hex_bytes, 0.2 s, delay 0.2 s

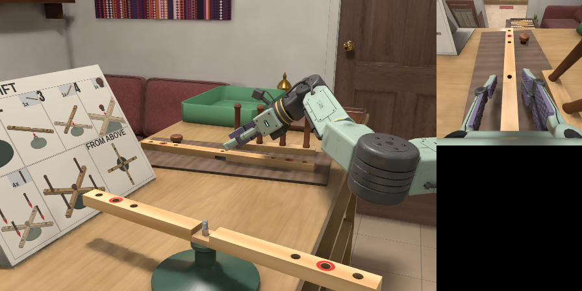R 41 341 1097, -75 57 32, 39 0 92, 48. Base. Camera 400, 0 31 95, 100 0 0

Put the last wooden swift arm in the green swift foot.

7C780282480080080099C800800800
